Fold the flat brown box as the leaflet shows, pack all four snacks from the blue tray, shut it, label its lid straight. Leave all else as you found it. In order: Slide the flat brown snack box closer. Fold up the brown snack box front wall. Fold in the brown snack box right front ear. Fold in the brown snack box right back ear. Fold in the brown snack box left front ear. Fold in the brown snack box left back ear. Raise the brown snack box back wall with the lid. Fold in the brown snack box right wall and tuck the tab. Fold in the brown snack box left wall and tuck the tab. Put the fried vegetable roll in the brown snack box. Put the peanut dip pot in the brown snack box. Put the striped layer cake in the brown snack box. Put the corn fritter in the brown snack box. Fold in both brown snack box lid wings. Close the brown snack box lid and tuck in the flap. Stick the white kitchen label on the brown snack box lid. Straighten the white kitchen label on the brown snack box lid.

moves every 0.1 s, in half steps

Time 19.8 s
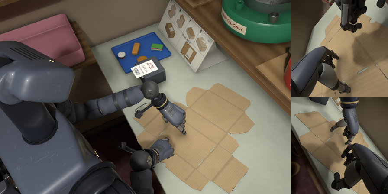C551 R487757381506599509556489582030t516516607i516579608m506543575r490540566l479539560e473731278 L503761416514598513426502568061t513508623i513407626m506456574r490460566l478461560e405725415

R504504500 Lt504489502i504492499
Lt505487502i504494499
L500526496t505486502i504497499
R502504503 Lt506485502i504498499
R501516509 L498528501t506484502i504499499
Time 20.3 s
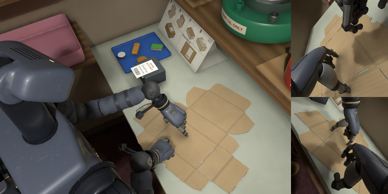C551 R487758381506599509557489582030t516516607i516579608m506543575r490540566l479539560e473731278 L504761416513598514426500567065t513508623i515400624m506456574r490460566l478461560e406725415

R499530514500498500500 L496530505498500504500t506483502i504501500
R501532513 L496534505t506483502i503502501
R502526508 L497538502t505483502i502505502
R503520505 Li501507502
R508516505 Lt505483502i501508502
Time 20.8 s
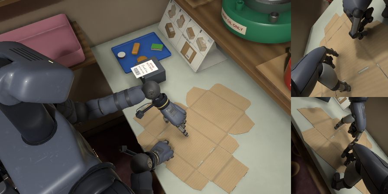C551 R486764382507599509556489582030t516516607i516579608m506543575r490540566l479539560e472731278 L504761417512598514426499567063t515505624i516397624m506456574r490460566l478461560e406725415

R515508514 Li501509502
R519504519 Li501510503
R517504516 Li501511503
R510502508 Li501512503
R509498506 Li500513502
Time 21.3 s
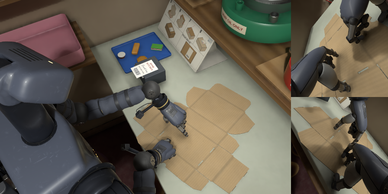C551 R488765385506599509556489582032t517514607i516579608m506543575r490540566l479539560e473732281 L504761416512598514426500567064t514506624i516398624m506456574r490460566l478461560e406725415

R509490506t499502500 Li501514502
R510484508t499502499 Li501515502
R511480510 Li501516502
R513474513t498503498 Lt506481503
R517468516 Li501517503
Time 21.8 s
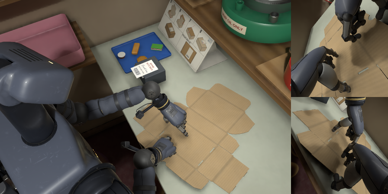C551 R489760385506599509556489582032t517513608i516579608m506543575r490540566l479539560e474732282 L504761416513598514426500567064t514507624i515400624m506456574r490460566l478461560e406725415

R520466521t498504498 Lt506480503i501518503
R521468520 Li502518503
R511474507t499505498e512500509 Li503519503
R503486486t499504498e508498486 Lt507479503
R506510456t500500499 Li503520502
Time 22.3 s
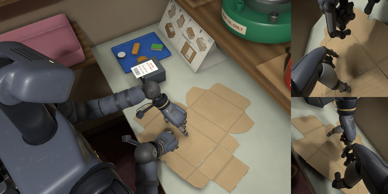C551 R491753386506599509556489582028t515518606i516579608m506543575r490540566l479539560e476732285 L504761416513598514426500567064t514508624i515401625m506456574r490460566l478461560e406725415

R519534435t501498501
R538552432 Li502520502
R555556444t500498501 Lt506478502i502520502
R560538471 Li503520502
R556512499 Lt507477502
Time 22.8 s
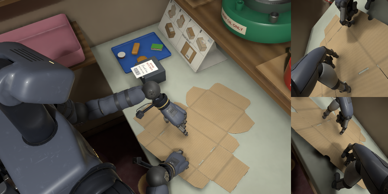C551 R501763370506599509556489582030t516516607i516579608m506543575r490540566l479539560e482726266 L504761416513598514426501567063t514507624i514402625m506456574r490460566l478461560e406725415

R546488521 Li503521502
R535476530502500499500
R530466533505500497500 Lt507477502
R528460530507500496500t500501499
R531464532509500495500e523500523
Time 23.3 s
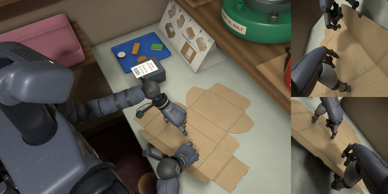C551 R510756376509599513555485582031t516515608i516579608m506543575r490540566l479539560e488727271 L504761416513598513426501567062t515507624i515403625m506456574r490460566l478461560e406725415

R536474537507500496500
R538484540507500496500 Li503521501
R539494542507500496500t499501499
R537506538507500496500
R532514534507500496500
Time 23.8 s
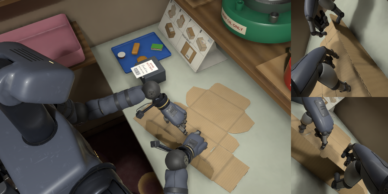C551 R519752386513597520555476580030t516515607i516579608m506543575r490540566l479539560e493727278 L504761416513598513426501567059t515505624i515406625m506456574r490460566l478461560e406725415

R528518527 Lt506478502i503518502
R521518520
R513514513 Li503517502
hold
Li503516501
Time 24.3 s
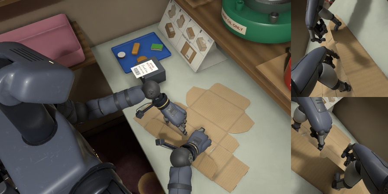C551 R523755390514597521554474580030t516516607i516579608m506543575r490540566l479539560e494727281 L504761416514598513426501567059t515505624i515406626m506456574r490460566l478461560e406725415

hold
R503502501 Li503515501
R493492492498500501500
R483484480495498503500
R471490468493498504500t500499500 Li502514502
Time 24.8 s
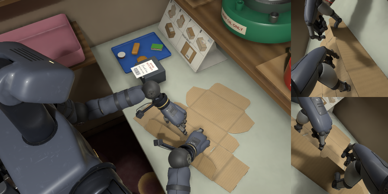C551 R521753388514597521554475580029t516516607i516579608m506543575r490540566l479539560e494727279 L504761416513598513426501567059t515505624i515406626m506456574r490460566l478461560e406725415

R469500460491496505500
R487514452486486508500
R511524444483474510500 L494542501i502513501
R532528448480468510500
R540528457480466510500
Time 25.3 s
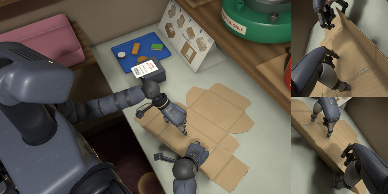C551 R517755374506599511543488589030t516516607i516579608m506543575r490540566l479539560e502719267 L504761416513598514426501567058t515504624i515405626m506456574r490460566l478461560e406725415

R542526465480466510500
R541522471481468507500 Li503512501
R534518479480468505500 Lt506479502
R527516486480466505500
R517512497480468502500 Li503512502
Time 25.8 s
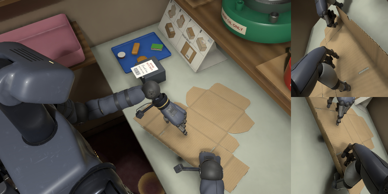C551 R527761364500600491510509599030t516516607i516579608m506543575r490540566l479539560e518708266 L504761416513598514426501567059t515504624i515405625m506456574r490460566l478461560e406725415

R511510507482470501500 Li502511502
R514508519489480502500
R521504527497490502500
R522502536498494501500
R518502541500492500500 Li503511501
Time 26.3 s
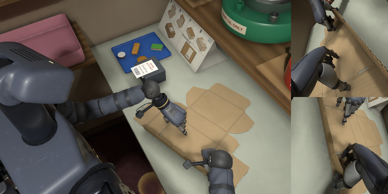C551 R531761368501598483493517598030t516516607i516579608m506543575r490540566l479539560e523707275 L504761416513598514426500567058t515504625i515405626m506456574r490460566l478461560e406725415

R510500548503488501500 Li503510501
R504496549503486501500
R493494546505486501500 Lt506480501
R482494544508484502500
R473496540511480503500t501500500
